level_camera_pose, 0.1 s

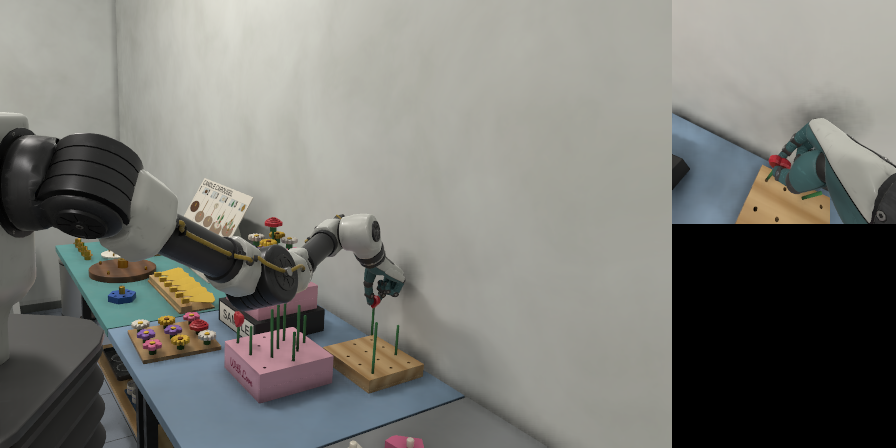R 115 454 1243, -14 97 22, 83 0 56, 1, tips 15 36 124, 16 59 125, 7 44 69, -10 40 61, -21 39 55. Base. Camera 587, 1 22 98, 100 -5 0
R529613561486597522583500556001t500500500i500500500m500500500r500500500l500500500 B500500500

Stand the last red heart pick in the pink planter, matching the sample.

R529603561485597521583500556000t501506498i501494498m500500498r500501498l500501498
